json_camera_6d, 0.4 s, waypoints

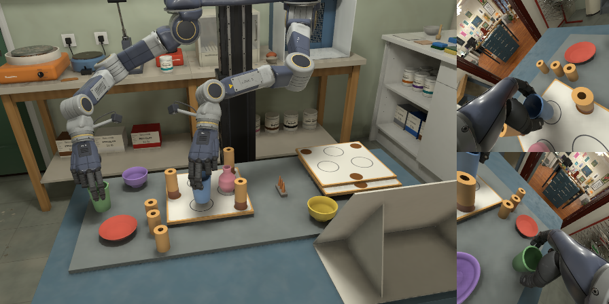R -372 103 1015, 3 88 48, 34 44 -83, 71, tips 15 4 124, 24 89 125, 6 90 125, -10 41 66, -21 39 60. L -77 74 975, 3 88 48, 17 -48 86, 48, tips 15 -15 124, 24 -78 126, 6 -78 125, -10 -42 56, -22 -42 51. Base. Camera 649, -3 -88 -48
{"right": {"position": [-0.372, 0.103, 1.015], "rotation": [0.942, -0.185, 0.281, 0.335, 0.444, -0.831], "gripper": 0.071, "thumb": [0.015, 0.004, 0.124], "index": [0.024, 0.089, 0.125], "middle": [0.006, 0.090, 0.125], "ring": [-0.010, 0.041, 0.066], "little": [-0.021, 0.039, 0.060]}, "left": {"position": [-0.077, 0.074, 0.975], "rotation": [-0.985, -0.051, 0.164, 0.169, -0.481, 0.860], "gripper": 0.048, "thumb": [0.015, -0.015, 0.124], "index": [0.024, -0.078, 0.126], "middle": [0.006, -0.078, 0.125], "ring": [-0.010, -0.042, 0.056], "little": [-0.022, -0.042, 0.051]}, "base": [0.000, 0.000, 0.000]}

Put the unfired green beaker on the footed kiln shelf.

{"right": {"position": [-0.372, 0.103, 1.015], "rotation": [0.942, -0.185, 0.281, 0.335, 0.444, -0.831], "gripper": 0.071, "thumb": [0.015, 0.004, 0.125], "index": [0.024, 0.090, 0.125], "middle": [0.007, 0.090, 0.125], "ring": [-0.010, 0.040, 0.065], "little": [-0.021, 0.039, 0.060]}, "left": {"position": [-0.079, 0.079, 0.978], "rotation": [-0.985, -0.053, 0.164, 0.169, -0.478, 0.862], "gripper": 0.033, "thumb": [0.015, -0.028, 0.122], "index": [0.023, -0.072, 0.125], "middle": [0.006, -0.070, 0.123], "ring": [-0.010, -0.042, 0.057], "little": [-0.022, -0.042, 0.051]}, "base": [0.000, 0.000, 0.000]}
